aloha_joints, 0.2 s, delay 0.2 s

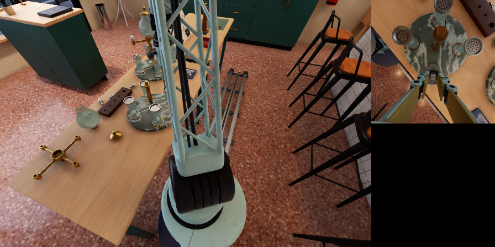R joints 55 26 124 0 30 -101, 380 -493 170, 0 0 -100, 72 -69 0, 26. Torso joints 54. Base. Camera 9 140 727, 24 -58 -78, -93 -38 0
[0.954, 0.463, 2.156, 0.002, 0.521, -1.762, 0.15, 0.054, 0.000, 0.000, 0.000]

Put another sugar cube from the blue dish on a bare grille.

[0.978, 0.451, 2.075, 0.002, 0.614, -1.777, 0.19, 0.054, 0.000, 0.000, 0.000]
